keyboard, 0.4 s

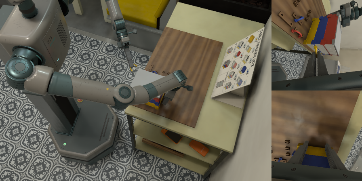R 123 1388 728, -18 98 8, -39 0 -92, 60. L -85 1318 925, 27 48 -83, 21 -87 -44, 6. Base. Camera 1439, -4 87 49, 100 4 0

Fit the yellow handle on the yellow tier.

L> a14 f21 s28 k8 q5 l5 x6
